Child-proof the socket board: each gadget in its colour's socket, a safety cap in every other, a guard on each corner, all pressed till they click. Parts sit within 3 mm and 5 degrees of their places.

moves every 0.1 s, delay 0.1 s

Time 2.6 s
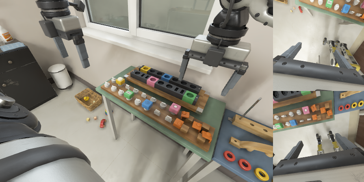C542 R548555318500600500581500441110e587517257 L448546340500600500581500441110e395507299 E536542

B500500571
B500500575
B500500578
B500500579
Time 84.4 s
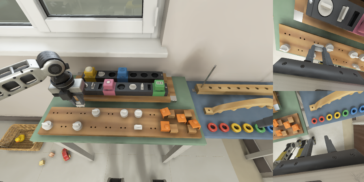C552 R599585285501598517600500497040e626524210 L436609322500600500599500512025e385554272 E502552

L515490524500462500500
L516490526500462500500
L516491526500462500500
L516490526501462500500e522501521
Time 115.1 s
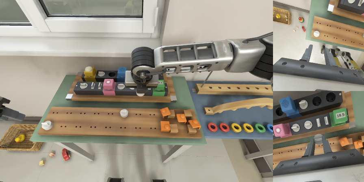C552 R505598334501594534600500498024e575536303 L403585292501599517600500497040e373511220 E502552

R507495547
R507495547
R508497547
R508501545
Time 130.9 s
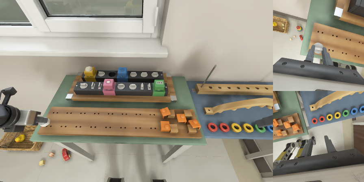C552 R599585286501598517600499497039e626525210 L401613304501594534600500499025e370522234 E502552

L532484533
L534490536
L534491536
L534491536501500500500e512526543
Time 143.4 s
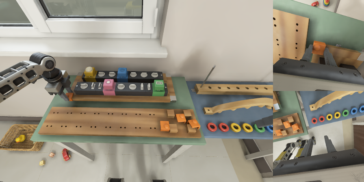C551 R599585286501598518600500497039e626526211 L411623341499600501502499600038e388560273 E502552

L500509500
L500498500
L500496500
L500495500
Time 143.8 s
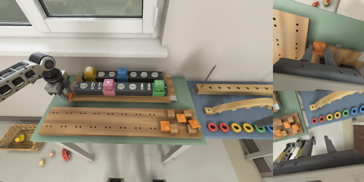C552 R599585286501599517600499497039e626526210 L412622339499600500502500600038e388560272 E502552

hold
hold
L500495500500501499510
L500495500500501499508
hold
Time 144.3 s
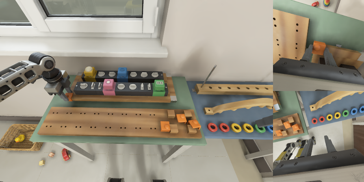C552 R599585286501599517600499497039e626526210 L412622339499600501503500600044e388560271 E502552

L500501499
L500495500
L500482500
L505470499501502500500
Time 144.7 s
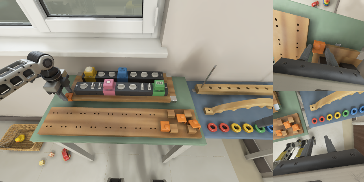C552 R599585286501599517600499497039e626526210 L412620339500600501503500600046e387559272 E502552

L514464497502506500500
L526470495505514500500e495490500
L539486494509524501500
L548498493511531501510
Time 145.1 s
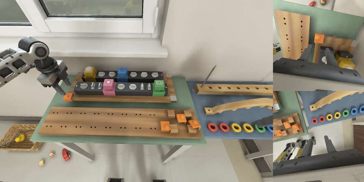C552 R599585286501599517600499497039e626526210 L418606338500600505514495599046e385555272 E502552

L551503491511532500500
L552504491512531500500
L552504491512531500500
L552504492511531500500
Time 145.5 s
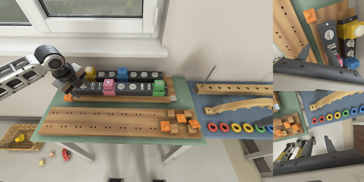C552 R599585286501599517600499497039e626526210 L440607335505597522558479579056e387558272 E502552

L553504491511530500500e511510508
L553504490511530500500e513509510
L552503490512531500500
L552503490512531500500
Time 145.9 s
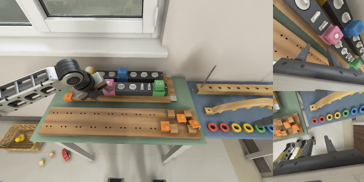C552 R599585286501599517600499497039e626526210 L464608331518593533587469539056e392563275 E502552

L553503489511530500500
L553503489511530500500
L553503489512531500500
L552503489512531500500e523505516
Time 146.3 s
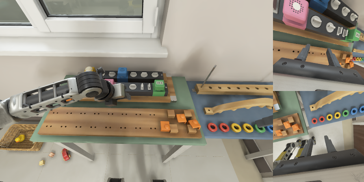C552 R599585286501599517600499497039e626526210 L487610326535586537594467489056e401568280 E502552

L552502488511531500500e525503517
L552502487511530500500e528502517
L552503487512530500500
L552503487512531500500
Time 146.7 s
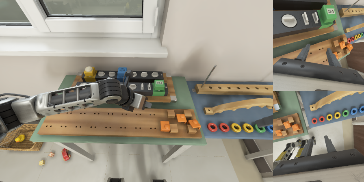C552 R599585286501598517600499497039e626526210 L511611320551580531577473442056e412570287 E502552

L552503486511531500500
L551504486512531500500
L551504486512531500500
L546505487510528501500
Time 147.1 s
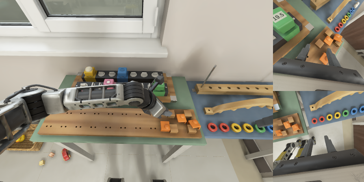C552 R599585286501599517600499497039e626526210 L534612314563576518541487409056e428569295 E502552

L537508490509523500500e535489511
L524508494506515500500
L510506497503506500500
L502504499
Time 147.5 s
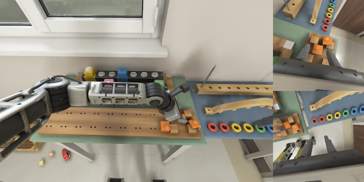C552 R599585286501599517600499497039e626526210 L551615310567574505507500400056e443565299 E502552

hold
hold
hold
L499508500499501500500
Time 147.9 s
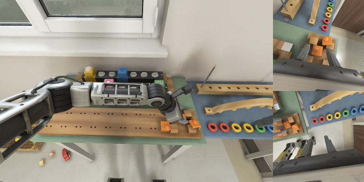C552 R599585286501599517600499497039e626526210 L551617309567574505506501400056e444565299 E502552

L499516500
L500515500
L500510500
L500506500
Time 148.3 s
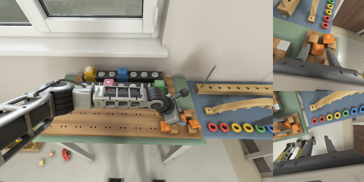C552 R599585286501599517600499497039e626526210 L551622309567574504505500400056e444567298 E502552

hold
hold
L500500500500500500460
L500500500500500500460
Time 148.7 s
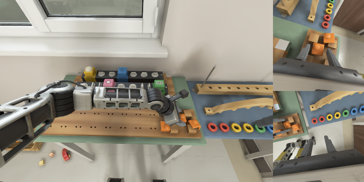C552 R599585286501599517600499497039e626526210 L551623309567574504505500400055e444568298 E502552

L500500501500500500460
hold
L500498500
L500487500
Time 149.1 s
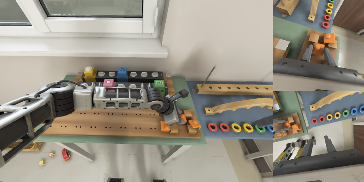C552 R599585286501599517600499497039e626526210 L551623309567574504505500400038e444568298 E502552

L499474500
L498465501500499500500
L493464503500498500500
L476474510500492500500
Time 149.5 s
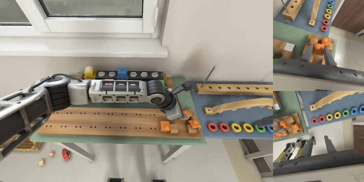C552 R599585286501599517600499497039e626526210 L551611310567574505506500400038e443564300 E502552

L460486517500486500500
L451492520500483500500
L449493521499483500500e456497490
L450493521499483500500e458495488
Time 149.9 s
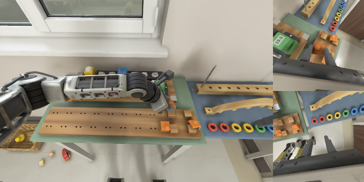C552 R599585286501599517600500497039e626526210 L532604317564574519527500404038e428562299 E502552

L450493521500483500500e460495486
L449494521500482500500e462495484
L449494521500482500500
L449493520500483500500
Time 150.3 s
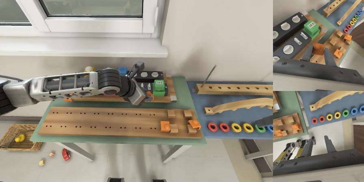C552 R599585286501599517600500497039e626526210 L510601327557574535552500415038e410559293 E502552

L449494520500483500500
L449493521500483500500
L448493521500483500500
L448493520500483500500e476486481
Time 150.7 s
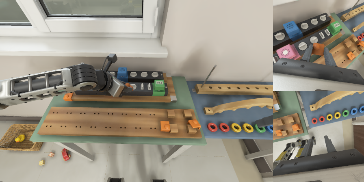C552 R599585286501599517600500497039e626526210 L487598336546574548573500431038e396556284 E502552

L448493520500482501500e479485483
L448493520500482500500
L448493520500483500500
L448493520500483500500
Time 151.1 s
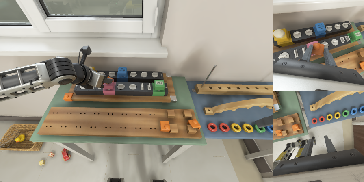C552 R599585286501599517600500497039e626526210 L463595345532574559588499453038e386550276 E502552

L447493520500483500500
L447493519500483501500
L448493519500482501500
L449496520500482500500
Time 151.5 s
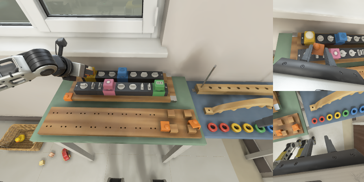C552 R599585286501599517600499497039e626526210 L440592354515575565598500478038e380546269 E502552

L453500522500483500500e497494498
L464510524500490500500
L476519527
L484526527
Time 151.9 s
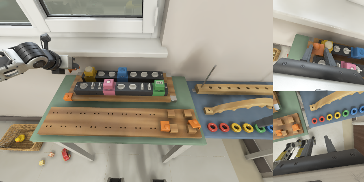C552 R599585286501598517600499497039e626526210 L422594364502575566600499497038e379544268 E502552

L487527527
L488528528
L489528528
L490527525
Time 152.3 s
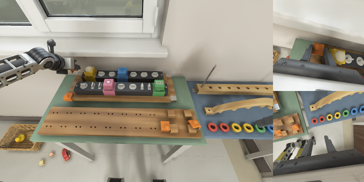C552 R599585286501598517600499497039e626526210 L415606376502575566600499497038e384549274 E502552

L492525520
L496517511
L500508503
L501502500
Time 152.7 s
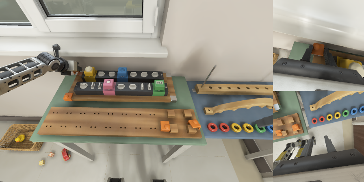C552 R599585286501599517600499497039e626526210 L412615384502575567600499497038e391554280 E502552

L501501500
hold
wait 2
L500507500
L500513499500500501500
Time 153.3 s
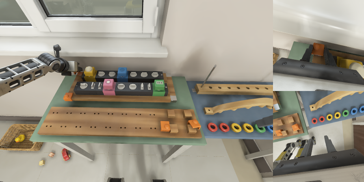C552 R599585286501599517600499497039e626526210 L412615384502575567600499497038e391554281 E502552

L502512497
L504508496
L503508498
L502512498
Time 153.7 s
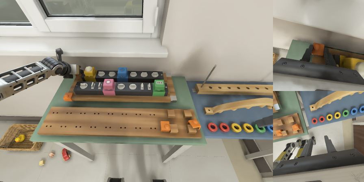C552 R599585286501599517600499497039e626526210 L413620383501574567600501497038e392556280 E502552

L501519498
L501527498
L500529498
L500526498
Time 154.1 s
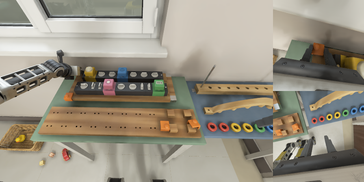C551 R599585286501598518600500497039e626527211 L413621385502572569600500497038e393558282 E502552

L500513498e501497503
L500499499
L500496499
hold
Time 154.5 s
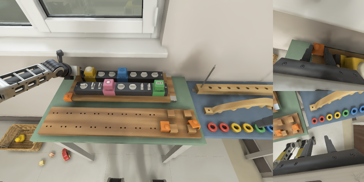C552 R599585286501599517600499497039e626526210 L413621383501574568600501497038e392556280 E502552

hold
hold
L500496500500501499510
L500496500500500499508
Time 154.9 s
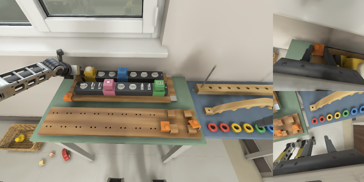C552 R599585286501599517600499497039e626526210 L413621383501574567600501497038e393556281 E502552

R499502500500500500516 L500496499
R491508505501499501500 L500487500
R480515510502497501500 L500475497
R471522515504496502500 L498468486498501500500
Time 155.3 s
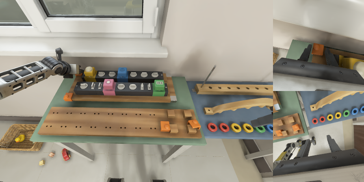C552 R597587287500598518600500498055e627526211 L413618383502574567600500497046e392555280 E502552

R465528518505495502500 L497467474495501500500
R462530519505494502500 L496474462493500500500
R461530519504494503500 L495483453491500500494
R462529519504494503500 L494489450490500501500
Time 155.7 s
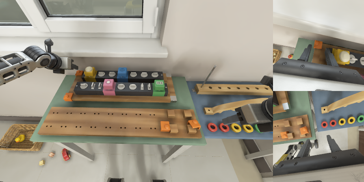C552 R582598294496597524600502506055e629527227 L412604372502578562600500497046e383547273 E502552

R463529518505494502500 L495490449490500500500
R469528515504495502500 L495490448491500500500
R477524512503496502500 L494489449491500500500
R488515506 L495489449490500500500
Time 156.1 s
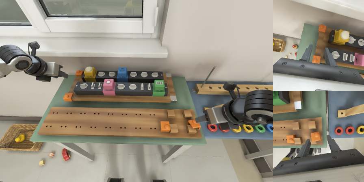C552 R567611302491595529599505515055e628534248 L409599350501586551600500497040e374539259 E502552

R497507502 L495490448490500500500
L495490448490500500500
L495489448490500500500
R500500500 L495489449491500500500
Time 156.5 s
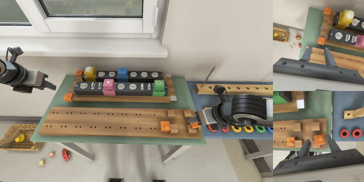C552 R564616304489595530598506516055e626536252 L407594327501592539600500497040e370530245 E502552

L494489449491500500500e500480464
L494489449490500500500
L495489451491500500500
R501500500 L496491460492500500500
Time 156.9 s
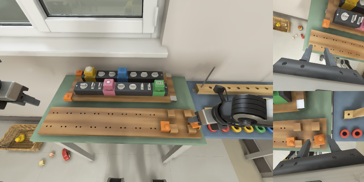C552 R563616304489595530598506516055e626536252 L404588305500597526600500497040e370520229 E502552

Re500496502 L497494472494500500500
L498497485
hold
hold
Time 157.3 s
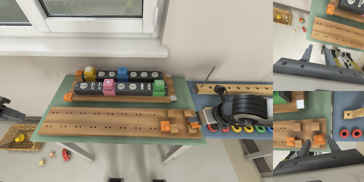C552 R564615304489595530598506516055e626535253 L403585292500598518600501497040e372514219 E502552

hold
hold
hold
R499508498
R499515497
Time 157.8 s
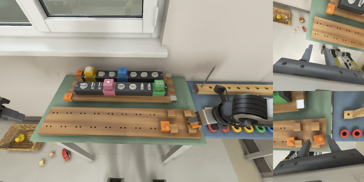C552 R564616304489595530598506516055e626535253 L403585292500598518600500497040e372514219 E502552

R499514497
R499510498
R500506498
hold
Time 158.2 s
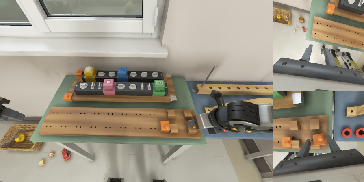C552 R563622302489595530598506516055e625537254 L403585292500598518600500497040e372514219 E502552

hold
R500500500500500500460
R500500500500500500460
R500500500500500500460
R500500500500500500490
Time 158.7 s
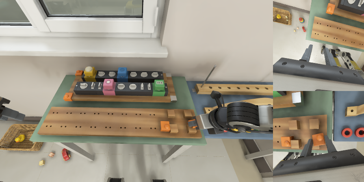C552 R563622302489595530598506516038e625537254 L403585292500598518600500497040e372514219 E502552

R500498500500500500490
R500486501500500500490
R499474506501501500500
R496474521502502499500
